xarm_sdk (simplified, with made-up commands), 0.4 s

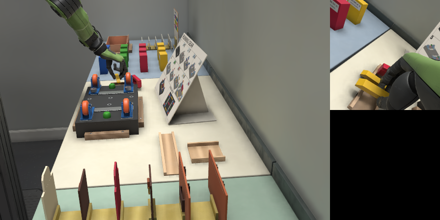R 228 -555 56, 0 -3 -100, 9 -100 3, 11, tips 15 33 124, 24 59 126, 6 59 125, -10 41 57. Base. Camera -1387 -633 566, 92 -8 -39, -10 -99 -3
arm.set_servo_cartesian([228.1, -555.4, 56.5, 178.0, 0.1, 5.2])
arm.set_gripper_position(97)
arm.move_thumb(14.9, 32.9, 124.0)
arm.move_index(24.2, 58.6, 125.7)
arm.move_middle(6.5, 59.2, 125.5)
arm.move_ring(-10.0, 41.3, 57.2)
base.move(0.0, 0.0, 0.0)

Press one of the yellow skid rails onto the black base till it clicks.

arm.set_servo_cartesian([170.6, -557.4, 123.3, 175.7, 3.2, 14.0])
arm.set_gripper_position(0)
arm.move_thumb(16.9, 42.9, 121.0)
arm.move_index(22.8, 53.2, 123.7)
arm.move_middle(6.1, 53.8, 123.3)
arm.move_ring(-10.1, 43.0, 55.6)
base.move(-0.1, 0.0, 0.0)
